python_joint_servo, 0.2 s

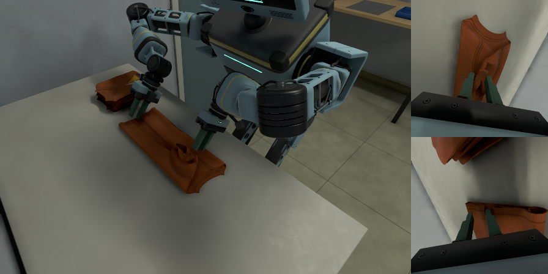R joints 131 65 -116 141 -144 70 -1, 474 -261 838, 64 0 -76, -76 -1 -64, 27. L joints 136 14 -113 137 53 -89 39, 407 49 849, 62 -1 -79, 79 0 62, 25. Torso joints 336. Base. Camera 787 518 1443, -48 -56 -67, -76 66 0
right.servo_j([2.281, 1.130, -2.033, 2.453, -2.512, 1.227, -0.019])
right.gripper.move(0.027)
left.servo_j([2.377, 0.243, -1.978, 2.392, 0.923, -1.546, 0.673])
left.gripper.move(0.025)
torso.move(0.336)
base.move(0.000, 0.000, 0.000)

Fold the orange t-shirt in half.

right.servo_j([2.321, 1.142, -2.012, 2.467, -2.380, 1.244, -0.067])
left.servo_j([2.388, 0.260, -1.926, 2.408, 1.022, -1.531, 0.647])
left.gripper.move(0.029)
